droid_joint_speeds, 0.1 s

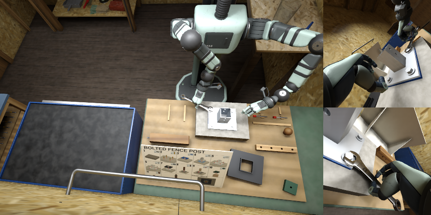R joints 129 -8 47 125 64 12 56, 428 -78 89, 2 -3 -100, 92 -40 3, 7, tips 14 24 92, 15 50 92, 6 38 53, -8 36 47. L joints 126 43 0 109 -53 -13 -85, 494 167 148, 30 -53 -79, -39 69 -61, 19, tips 14 -17 91, 14 -62 92, 5 -36 62, -8 -34 55. Torso joints 708. Base. Camera 889 -161 1136, -38 -12 -92, -10 99 -9

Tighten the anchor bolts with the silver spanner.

[-0.05, -0.13, 0.18, -0.11, 0.27, -0.36, 0.43, 1.00, 0.000, 0.000, 0.000, 0.000, 0.000, 0.000, 0.000, 0.000, 0.000, 0.000, 0.000, 0.000, 0.02, 0.00, -0.01, 0.01, 0.00, 0.00, 0.01, 0.76, 0.000, 0.000, 0.000, 0.000, 0.000, 0.000, 0.000, 0.000, 0.000, 0.000, 0.000, 0.000, -0.004, 0.000, 0.000, 0.00]
